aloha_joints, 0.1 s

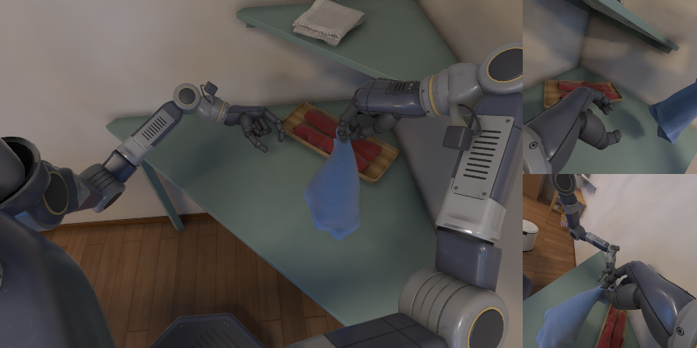R joints 21 84 -42 53 107 -105 -62, 536 -83 346, -6 27 -96, -21 94 28, 0, tips 16 49 122, 25 62 125, 4 40 121, -10 43 56, -22 42 51. L joints 51 40 -53 81 86 -65 12, 556 132 161, -12 -85 -50, -99 15 0, 40, tips 15 -20 124, 24 -74 125, 6 -74 125, -10 -40 66, -21 -39 60. Torso joints 553. Base. Camera 144 -233 776, 42 42 -81, 66 -75 -5
[0.884, 0.699, -0.917, 1.418, 1.502, -1.136, 0.211, 0.42, 0.015, -0.020, 0.124, 0.024, -0.074, 0.125, 0.006, -0.074, 0.125, -0.010, -0.040, 0.066, -0.021, -0.039, 0.060, 0.374, 1.463, -0.730, 0.926, 1.865, -1.835, -1.075, 0.00, 0.016, 0.049, 0.122, 0.025, 0.062, 0.125, 0.004, 0.040, 0.121, -0.010, 0.043, 0.056, -0.022, 0.042, 0.051, 0.553, 0.000, 0.000, 0.000]

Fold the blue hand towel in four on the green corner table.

[0.884, 0.699, -0.917, 1.418, 1.502, -1.136, 0.211, 0.41, 0.015, -0.020, 0.124, 0.024, -0.074, 0.125, 0.006, -0.074, 0.125, -0.010, -0.040, 0.065, -0.021, -0.039, 0.060, 0.374, 1.463, -0.730, 0.926, 1.865, -1.835, -1.075, 0.01, 0.017, 0.064, 0.115, 0.023, 0.051, 0.122, 0.004, 0.038, 0.120, -0.011, 0.043, 0.055, -0.022, 0.042, 0.051, 0.553, 0.000, 0.000, 0.000]
